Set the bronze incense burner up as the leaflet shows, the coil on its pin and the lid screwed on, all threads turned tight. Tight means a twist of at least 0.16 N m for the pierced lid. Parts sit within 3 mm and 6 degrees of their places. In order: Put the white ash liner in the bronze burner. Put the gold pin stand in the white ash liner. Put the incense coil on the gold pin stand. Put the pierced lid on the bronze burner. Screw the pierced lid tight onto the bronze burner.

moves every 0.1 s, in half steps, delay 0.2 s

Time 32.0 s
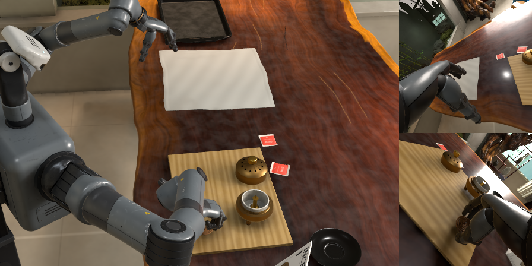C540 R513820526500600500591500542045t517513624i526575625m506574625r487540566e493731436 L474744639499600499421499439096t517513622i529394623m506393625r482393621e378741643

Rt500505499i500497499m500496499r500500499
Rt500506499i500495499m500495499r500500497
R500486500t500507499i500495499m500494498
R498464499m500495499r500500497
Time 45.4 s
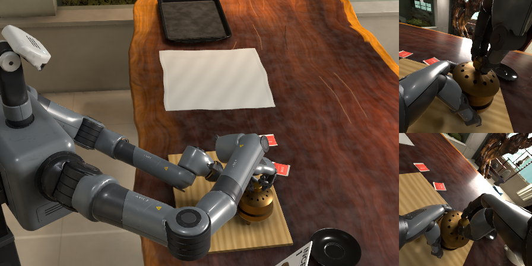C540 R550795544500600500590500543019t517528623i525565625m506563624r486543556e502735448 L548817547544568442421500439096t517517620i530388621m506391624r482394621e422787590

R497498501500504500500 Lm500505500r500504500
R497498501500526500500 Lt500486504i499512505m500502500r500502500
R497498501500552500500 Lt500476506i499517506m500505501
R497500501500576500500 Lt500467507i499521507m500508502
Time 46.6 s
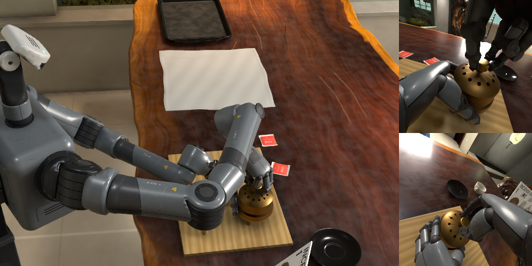C540 R550794544500600501558501418019t516529623i525566625m506564624r486543556e512738482 L548816547544568442420499439096t515513621i529390622m506395625r483400621e422786591

R497502501499600502500e493466571
R498502499499600502500e491478560 L500502496
R500502500501600503500e492492551
R498502499501600503500t502525491i499484495m500490495e495506539
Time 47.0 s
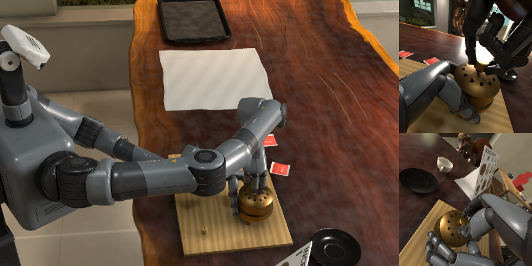C540 R550794544501600500485500401019t519529623i525566625m506562624r486543556e511731497 L548817547544568441420500440096t516513622i529390622m506395625r483400621e422787591

R498502499502600501500e497512517
R498502499502600501500
R498502499501600503500
R498502499501600503500
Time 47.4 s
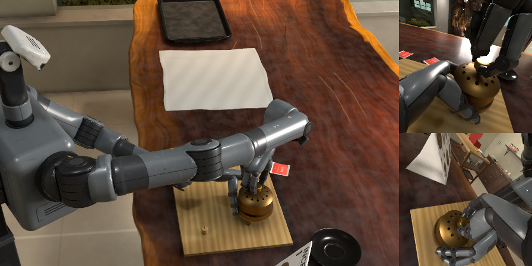C540 R550794544501600500421501439019t518528623i525566625m506562624r486543556e510733501 L548817547544568442420500440096t516513622i529390622m506395625r483400621e422787591

R498502499502600501500
R497502498502600501500
R497502498502598501500 Lt504472505m499511501
R498500499502584501500
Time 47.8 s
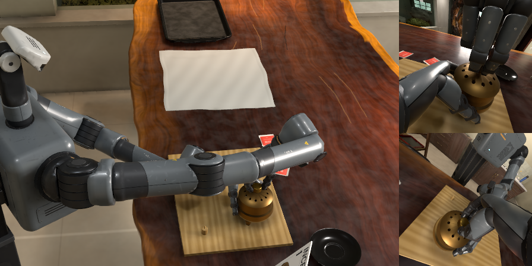C540 R550795544501600500401501511019t517528623i525565624m506562624r486543556e512736487 L548816547544568441420500440096t516513622i529390622m506395625r483400621e422787591

R498500499503564502500
R497500501503536502500
R496500500502512501500
hold
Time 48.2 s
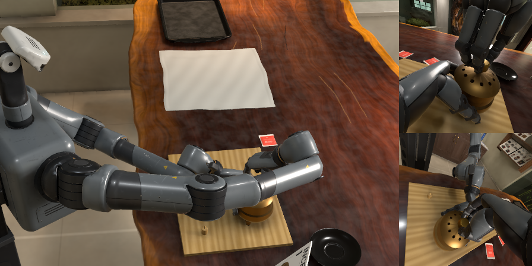C540 R550795544500600500422500562019t516527623i525564624m506562624r486543556e511735473 L548816547544568442420500440096t516513622i529390622m506395625r483400621e422787591

hold
R498502499500498500500t503514496i499493498m500495498 Lt504472505m499511501
R498502499500496500500t500501500i500499500m500499500 Lm499511501
R498500499500494500500t500499500i500501500m500501500 Li499517505m499511501
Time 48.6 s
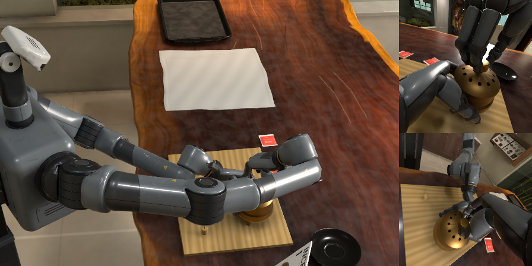C540 R550795544500600500423500564020t516527623i525564624m506562624r486543556e511735472 L548817547544568442420500440096t517513622i529390622m506395625r483400621e422787591

R501502498500494500500t500499500i500502500m500502500 Lm499511501
R501502498500496500500t500499500i500503500m500503500 Lm499511501
R498502499500492500500t500498500i500503500m500503500 Li499517505m499511501
R498502499500470500500t501493500i501508500m500509500r500498504 Li499517505m499511501
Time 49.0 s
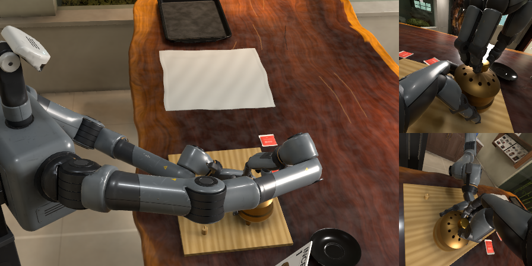C540 R550795544500600500421500561025t516524624i525567625m506565624r486543556e511736473 L548817547544568442420500440096t517513622i529390622m506395625r483400621e422787591

R501502498500446500500i501506500r500497506 Li499517505m499511502
R502504501500422500500t501496500r500498507 Li499517505m499511502
R501502503500404500500t501500500r500499506 Li499517505m499511501
R499500502498398499500t500501500r500500504 Li499517505m499511501
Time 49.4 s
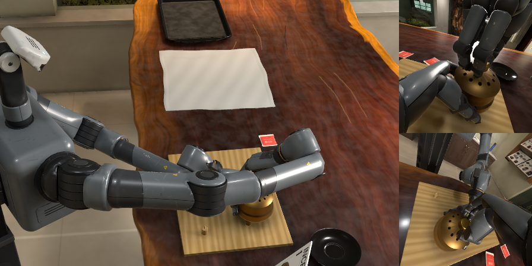C540 R550795543500600501404500527038t517518624i526573625m506573624r487540562e512737485 L548816547544568442420500439096t517513622i529390622m506395625r483400621e422787591

R500500500498396499500r500500503 Li499517505m499511501
R500500500498396499500 Li499517505m499511501
R500498500498396499500e493462531 Li499517505m499511501
R500498500498396499500 Li499517505m499511501
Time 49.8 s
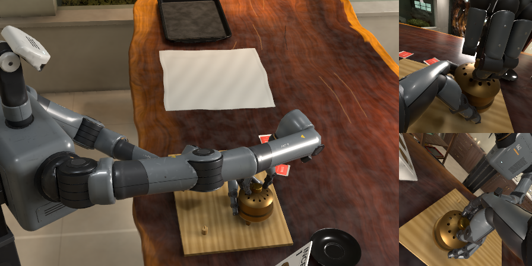C540 R550795544500600501413500451038t517519624i526573625m506574624r487540566e510735501 L548817547544568442420500439096t517513622i529390622m506396625r483400621e422787591

R500498500498396499500 Li499516505m499511501
R500500500499398497500 Li499516505m499511501
R500500500499398497500 Li499517505m499511501
R503498499498398499500 Lt503473505i499517505m499511501
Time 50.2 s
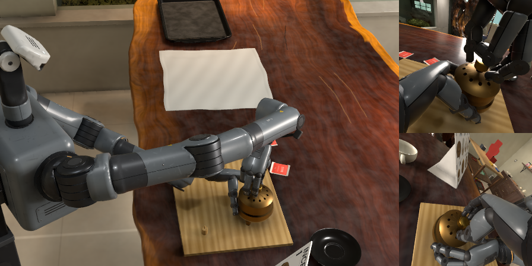C540 R550795544500600500474500403038t517519624i526573625m506574624r487540567e510725500 L548816547544568442420500439096t517513622i529390622m506396625r483400621e422787591

R503498499500398500500 Li499517505m499511501
R500498500500398500500 Li499516505m498511501
R500498500498398499500e491460435 Li499516505m498511501
R500500500500398500500 Li499516505m498511501
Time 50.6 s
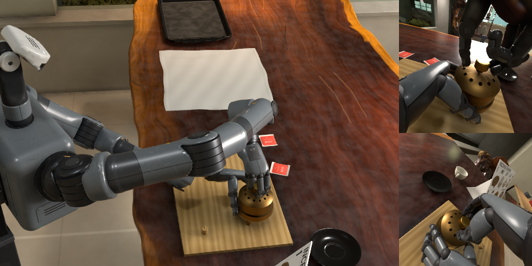C540 R550795544500600500542500409038t517519624i526573625m506574624r487540567e509718492 L548816547545568442421500439096t517513622i529390622m506396625r483400621e422787591

R498500499500398500500 Li499517505m498511501
R499500497500398500500 Li499517505m498511501
R502500497500400500500 Li499516505m498511501
R502500497500400500500 Li499516505m498512501
